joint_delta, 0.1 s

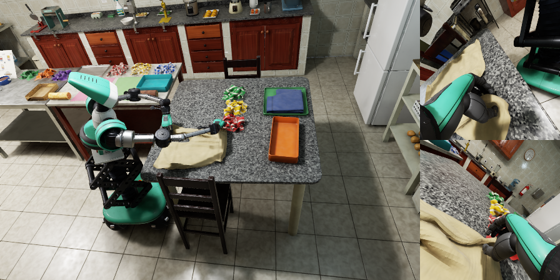R joints 86 27 -69 25 127 -56 -76, 750 -240 816, 21 27 -94, 60 72 34, 23, tips 15 30 124, 21 66 125, 4 69 125, -13 68 122, -28 69 109. L joints 80 27 -76 97 97 -77 -56, 430 -26 808, 6 7 -100, 50 86 9, 30, tips 15 -26 124, 21 -70 125, 4 -73 125, -13 -70 122, -27 -72 109. Torso joints 175. Base. Camera 154 -1626 2109, 26 69 -68, 88 -46 -13

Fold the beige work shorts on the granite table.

R500500500499500500500496t500504499i500497500m500498499r500497500l501498500 L500500500500500500500470t501485495i499510498m500507499r500502500l500502500 B500500500
